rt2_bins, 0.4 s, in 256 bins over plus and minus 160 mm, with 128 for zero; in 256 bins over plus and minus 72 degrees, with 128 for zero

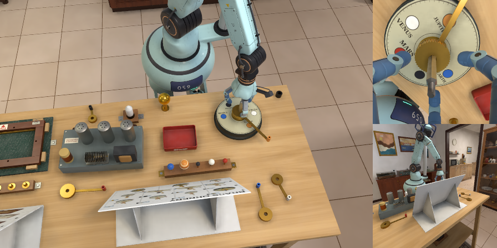R 287 148 111, 2 0 -100, 33 -94 0, 69, tips 0 -43 146, 36 21 146, -37 21 146. Base. Camera 918 -238 1128, -51 14 -85, 26 96 0

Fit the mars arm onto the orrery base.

0 134 93 190 128 129 129 128 128 128 128 128 128 128 128 128 129 128 128 128
